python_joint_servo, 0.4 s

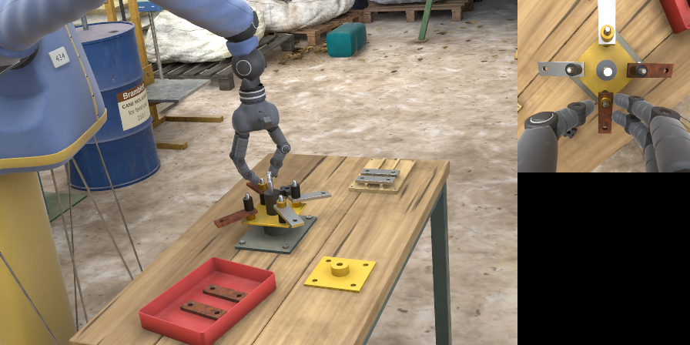R joints 116 33 -127 120 -61 7 -35, 653 -167 142, 0 -1 -100, -89 -45 0, 28, tips 0 -26 177, 15 25 178, -15 25 178. Torso joints 730. Base. Camera 975 -1810 816, -18 91 -37, 98 15 -12
arm.servo_j([2.018, 0.577, -2.218, 2.095, -1.065, 0.130, -0.607])
arm.gripper.move(0.028)
arm.move_thumb(0.000, -0.026, 0.177)
arm.move_index(0.015, 0.025, 0.178)
arm.move_middle(-0.015, 0.025, 0.178)
torso.move(0.730)
base.move(0.000, 0.000, 0.000)

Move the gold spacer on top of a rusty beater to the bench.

arm.servo_j([1.967, 0.585, -2.202, 2.090, -1.070, 0.089, -0.659])
arm.gripper.move(0.029)
arm.move_middle(-0.015, 0.024, 0.178)
